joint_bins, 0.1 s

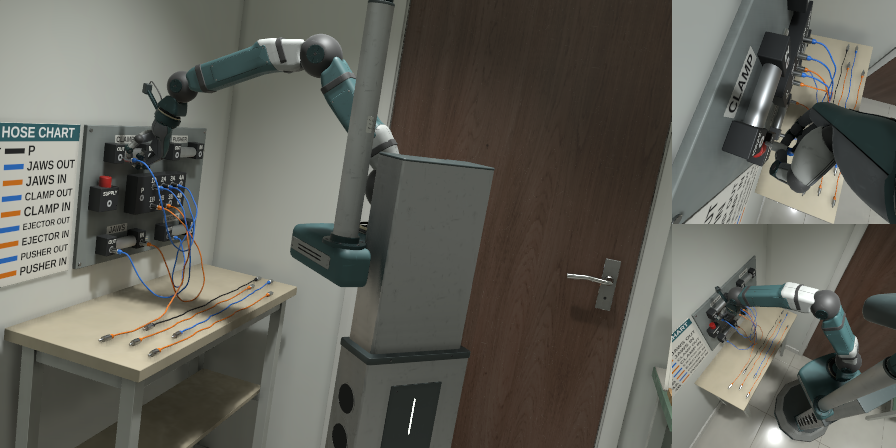R joints -46 31 84 43 118, 503 488 377, 1 77 -64, 42 -58 -70, 0, tips 18 34 106, 18 56 108, 6 37 72. Torso joints 746. Base. Camera -1212 879 602, 85 -50 -18, -48 -86 15

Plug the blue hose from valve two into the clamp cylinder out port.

128 129 126 129 128 1 128 128 128 128 128 128 128 128 128 128 128 128 128
